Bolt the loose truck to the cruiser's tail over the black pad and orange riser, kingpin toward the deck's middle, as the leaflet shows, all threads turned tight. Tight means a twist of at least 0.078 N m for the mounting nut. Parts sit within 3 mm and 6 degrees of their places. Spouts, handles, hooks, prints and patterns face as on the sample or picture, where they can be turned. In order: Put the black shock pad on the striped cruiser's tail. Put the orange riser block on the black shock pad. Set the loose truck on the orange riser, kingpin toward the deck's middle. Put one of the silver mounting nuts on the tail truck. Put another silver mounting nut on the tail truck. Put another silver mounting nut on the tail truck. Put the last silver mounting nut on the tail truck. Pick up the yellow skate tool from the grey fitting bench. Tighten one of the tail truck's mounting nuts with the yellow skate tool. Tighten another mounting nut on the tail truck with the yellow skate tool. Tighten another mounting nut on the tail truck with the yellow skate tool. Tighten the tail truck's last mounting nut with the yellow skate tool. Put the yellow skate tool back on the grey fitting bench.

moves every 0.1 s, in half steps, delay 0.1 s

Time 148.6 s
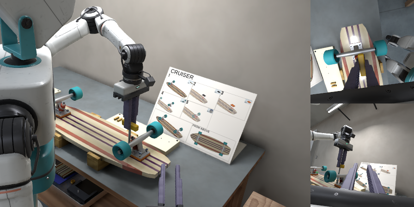C526 R522639430501463593600500499030e449661349 L489643487500600500431500427017e447565549

L501500499499536501500
hold
hold
L500500500500502500540
L500500500500502500540
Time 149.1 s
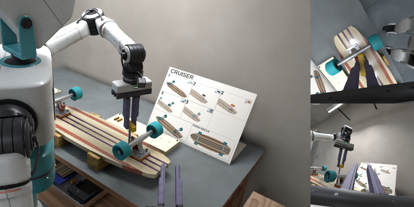C526 R522639430501463593600500499030e449661349 L489643487500600500414500449017e447566549

L500500500499502501540
L501500499499500501540
L500500500500500500540
L500500500500500500524
hold
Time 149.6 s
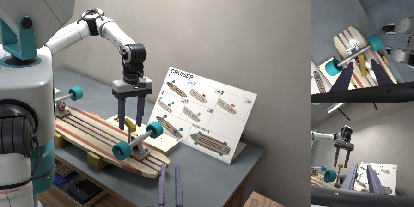C526 R522639430501463593600500499030e449661349 L489643487500600500414499450057e447567549

hold
hold
hold
L500500500500496500500
L500500500500474500500
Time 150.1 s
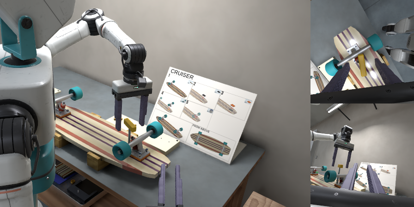C526 R522639430501463593600500499030e449661349 L489643487499600499414499450080e447567549

L500500500501448499500
L500500500501426499500e496480493
L499500499500412500500
L499500499500404500500
L500500500500402500500e496480493
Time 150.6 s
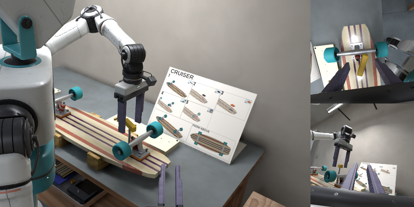C526 R522639430501463593600500499030e449661349 L489643487500600500451500413080e447563548

L500500500500402500500
L500500500500404500500
L500500500500416500500e495480491
L500500500500436500500
L500500500500464500500
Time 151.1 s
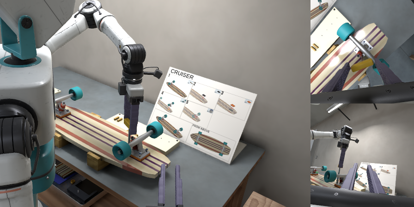C526 R522639430501463593600500499030e449661349 L489643487500600500536500407080e446558546

L500500500
hold
L500500500500500500460
L500500500500500500460
L500500500500500500460
hold
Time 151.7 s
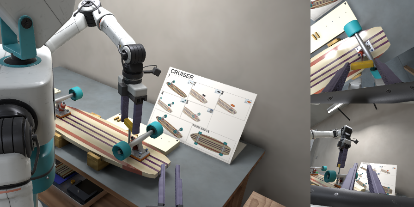C526 R522639430501463593600500499030e449661349 L489643487500600500550500414080e445557546

L500500500500500500490
L500500500500500500490
L500500500500504500490
L500500500500524500500
L500500500500540500500
L500500500500532500500
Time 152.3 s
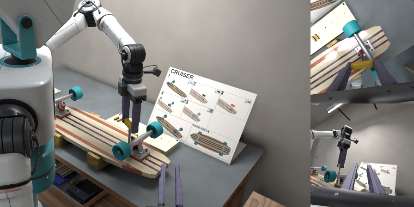C526 R522639430501463593600500499030e449661349 L489643487500600500544500410068e445558546

hold
hold
hold
hold
L500500500500494500500
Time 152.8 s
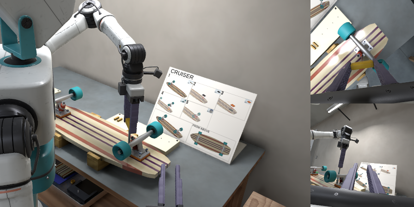C526 R522639430501463593600500499030e449661349 L489643487500600500532500405068e446559546

L500498500500488500500
L500490500500490500500
L500480500
L500466500
L503452500
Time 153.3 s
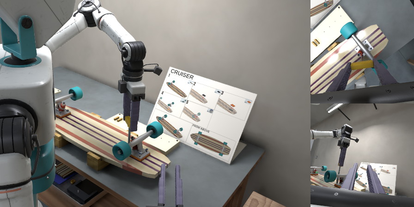C526 R522639430501463593600500499030e449661349 L489640487500600500538500407068e445558546

L517436501500496500500e492472485
L534430499500490500500
L559442501500482500500
L575466500500476500500
L562508501500472500500
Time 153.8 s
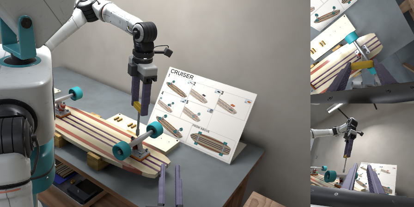C526 R522639430501463593600500499030e449661349 L499624487499600499547500412068e445552542

L538546501501472499500
L517560501501476499500
L506554500501484499500
L500540500
L496526501500498500500
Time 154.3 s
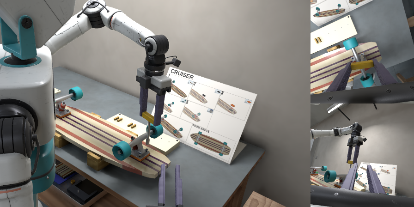C526 R522639430501463593600500499030e449661349 L506635488500600500564501423068e451556537

L497512500
hold
L500500500
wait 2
L500502500
L503504500
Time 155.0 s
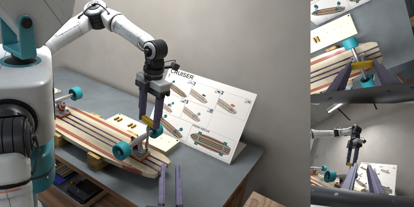C526 R522639430501463593600500499030e449661349 L506638488499600500564500423068e452557538

L503506500
L501506499
L500504500
hold
hold
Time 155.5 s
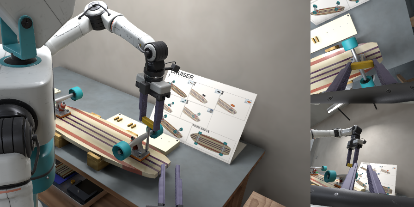C526 R522639430501463593600500499030e449661349 L506639488499600500564500423068e452558538

hold
L500502500
L500506500
L500508500
L499506499
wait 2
